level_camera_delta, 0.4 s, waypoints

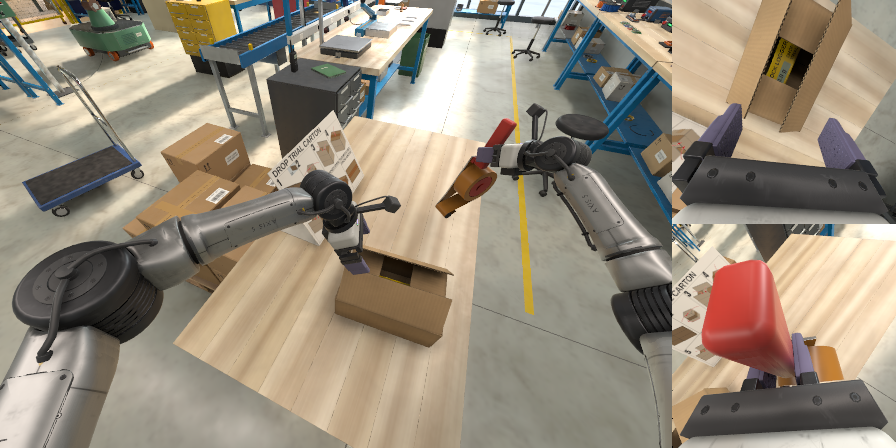R 409 393 578, -40 49 77, 92 18 36, 22. L 53 457 312, 42 91 -5, -9 -1 -100, 94. Base. Head -12 50. Camera 704, 0 77 64, 100 0 0

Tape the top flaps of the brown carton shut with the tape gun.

R501499500500500500479 L501500500 B537552431 E500500
